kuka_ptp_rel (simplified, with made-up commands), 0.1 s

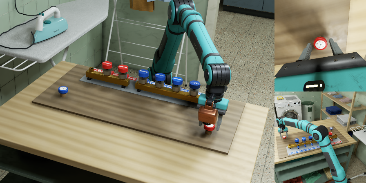R joints -40 26 74 0 79 31, 712 551 50, 0 0 -100, -16 99 0, 59. Base. Camera 2171 1005 1004, -77 -42 -48, -50 86 6

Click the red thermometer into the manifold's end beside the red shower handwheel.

PTP_REL {A1 0.01, A2 0.04, A3 -0.05, A4 0.00, A5 0.10, A6 -0.01}
GRIP(19.1)
